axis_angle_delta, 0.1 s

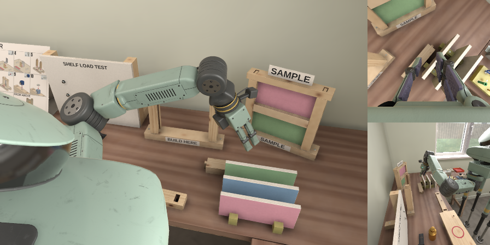R 595 -349 179, 17 -43 -89, -85 -51 8, 33. Base. Camera -24 -234 708, 79 8 -61, 9 -100 -2

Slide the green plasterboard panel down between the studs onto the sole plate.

position: -0.8 -2.2 -0.7; rotation: 0.07 -0.09 -0.99 10.1
base: 0.0 0.0 0.0
